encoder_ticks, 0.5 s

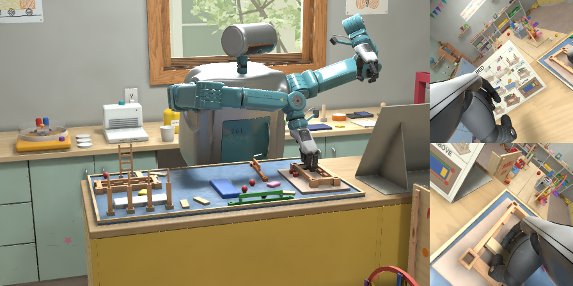R joints 115 7 -100 92 76 -78 97, 532 45 34, -22 12 -97, 96 -13 -23, 7, tips 18 31 107, 18 62 108, 6 44 63. L joints 152 71 -90 116 97 -97 45, 447 327 288, 0 0 -100, -100 0 0, 17, tips 17 -24 106, 17 -70 107, 6 -44 75. Torso joints 176. Base. Camera 2159 -974 591, -89 38 -24, 39 92 -1
3359,2131,911,3094,2914,1161,3153,7,18,31,107,18,62,108,6,44,63,3773,2861,1028,3370,3154,940,2563,17,17,-24,106,17,-70,107,6,-44,75,176,0,0,2048

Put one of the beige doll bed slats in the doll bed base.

3361,2109,907,3068,2926,1139,3137,0,17,37,104,20,54,103,6,45,63,3773,2861,1028,3370,3154,940,2563,18,17,-24,106,17,-70,108,6,-44,74,176,0,0,2048
